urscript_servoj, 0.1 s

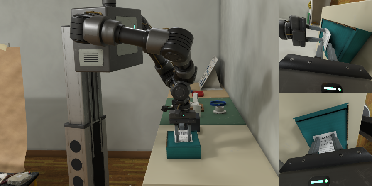R joints 81 1 -123 101 -58 -15 80, 398 -48 66, 1 1 -100, -95 -31 -2, 39. L joints 16 42 -66 108 -13 0 -61, 364 53 85, 29 -89 -34, -11 33 -94, 14. Torso joints 862. Base. Camera 818 -1455 534, -39 90 -18, 92 39 -4
servoj([1.4224, 0.0230, -2.1472, 1.7564, -1.0170, -0.2613, 1.3921]) # right
rq_move(164) # right
servoj([0.2721, 0.7356, -1.1479, 1.8876, -0.2185, -0.0068, -1.0697]) # left
rq_move(222) # left
set_torso([0.862])
set_base([0.000, 0.000, 0.0000])

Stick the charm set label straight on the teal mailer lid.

servoj([1.4157, 0.0228, -2.1488, 1.7379, -1.0136, -0.2408, 1.3765]) # right
rq_move(163) # right
servoj([0.2622, 0.8097, -1.1299, 1.9580, -0.2208, 0.0009, -1.0418]) # left
set_base([0.000, 0.000, -0.0005])
